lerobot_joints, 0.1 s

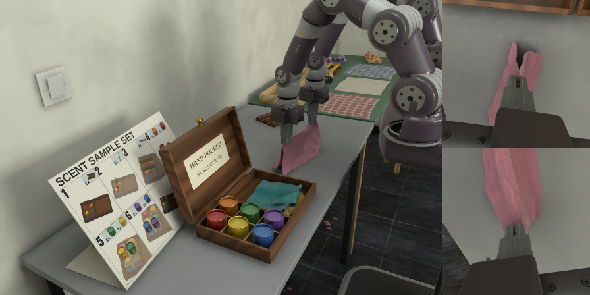R joints -11 23 29 104 2 23 -75, 411 -119 116, 1 2 -100, 99 -11 1, 2. L joints -15 30 21 102 -1 26 99, 428 92 118, 1 0 -100, 99 -11 1, 2. Torso joints 733. Base. Camera 21 1119 650, 49 -75 -45, -85 -52 -6
{"right_j1.pos": -10.8, "right_j2.pos": 23.3, "right_j3.pos": 28.8, "right_j4.pos": 103.5, "right_j5.pos": 2.2, "right_j6.pos": 23.4, "right_j7.pos": -75.1, "right_grip.pos": 2, "left_j1.pos": -15.0, "left_j2.pos": 29.6, "left_j3.pos": 21.2, "left_j4.pos": 102.3, "left_j5.pos": -0.7, "left_j6.pos": 26.2, "left_j7.pos": 99.3, "left_grip.pos": 2, "t1.pos": 733.0, "forward.pos": 0.0, "left.pos": 0.0, "turn_left.pos": 0.0}

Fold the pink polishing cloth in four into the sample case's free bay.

{"right_j1.pos": -12.5, "right_j2.pos": 18.3, "right_j3.pos": 27.8, "right_j4.pos": 107.0, "right_j5.pos": 1.8, "right_j6.pos": 25.8, "right_j7.pos": -68.5, "right_grip.pos": 2, "left_j1.pos": -14.5, "left_j2.pos": 27.3, "left_j3.pos": 19.2, "left_j4.pos": 102.2, "left_j5.pos": -1.0, "left_j6.pos": 31.1, "left_j7.pos": 94.6, "left_grip.pos": 2, "t1.pos": 733.0, "forward.pos": 0.0, "left.pos": 0.0, "turn_left.pos": 0.0}
